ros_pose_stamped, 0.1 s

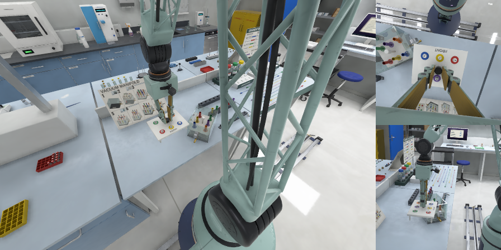R 519 2 245, 0 1 -100, -5 100 1, 25. Base. Head -33 48. Camera 47 168 727, 57 -36 -74, -54 -84 0
pose: {position: {x: 0.5190, y: 0.0019, z: 0.2450}, orientation: {x: -0.023, y: 1.000, z: 0.005, w: 0.002}}
gripper: {position: 0.0249}
base: {forward: 0.0000, left: 0.0000, turn_left: 0.000}
head: {pan: -0.568, tilt: 0.835}

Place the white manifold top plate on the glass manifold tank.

pose: {position: {x: 0.5174, y: -0.0296, z: 0.2462}, orientation: {x: 0.139, y: 0.990, z: 0.000, w: -0.001}}
gripper: {position: 0.0005}
